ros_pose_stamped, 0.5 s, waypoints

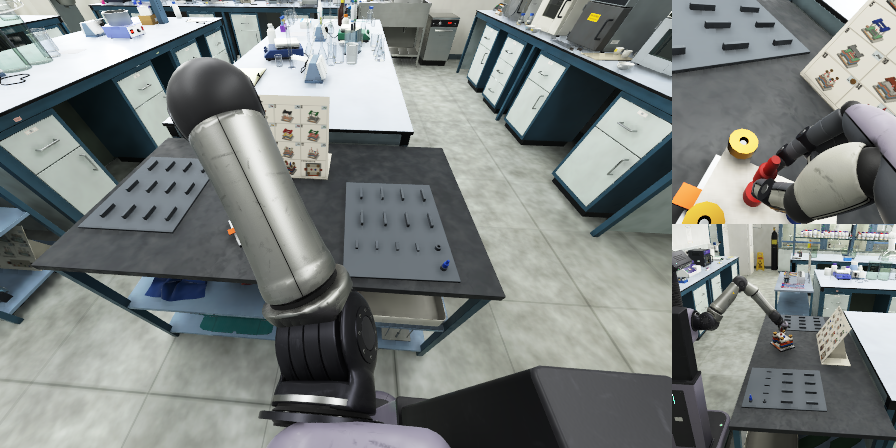R 375 -562 126, 37 21 -91, 45 -89 -2, 3, tips 13 28 104, 13 49 106, 5 38 53, -8 36 47. Base. Head -86 49. Camera 56 -80 599, 5 -66 -75, -100 -7 0
pose: {position: {x: 0.3754, y: -0.5619, z: 0.1263}, orientation: {x: -0.950, y: -0.223, z: -0.209, w: 0.060}}
gripper: {position: 0.0026}
thumb: {thumb_x: 0.0130, thumb_y: 0.0283, thumb_z: 0.1043}
index: {index_x: 0.0132, index_y: 0.0492, index_z: 0.1055}
middle: {middle_x: 0.0054, middle_y: 0.0380, middle_z: 0.0528}
ring: {ring_x: -0.0083, ring_y: 0.0359, ring_z: 0.0472}
base: {forward: 0.0000, left: 0.0000, turn_left: 0.000}
head: {pan: -1.499, tilt: 0.852}

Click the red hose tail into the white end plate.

pose: {position: {x: 0.3751, y: -0.5623, z: 0.1262}, orientation: {x: -0.950, y: -0.223, z: -0.208, w: 0.060}}
gripper: {position: 0.0000}
thumb: {thumb_x: 0.0145, thumb_y: 0.0400, thumb_z: 0.1004}
index: {index_x: 0.0148, index_y: 0.0381, index_z: 0.1016}
middle: {middle_x: 0.0054, middle_y: 0.0380, middle_z: 0.0527}
ring: {ring_x: -0.0082, ring_y: 0.0352, ring_z: 0.0480}
base: {forward: -0.0001, left: -0.0001, turn_left: 0.000}
head: {pan: -1.498, tilt: 0.851}
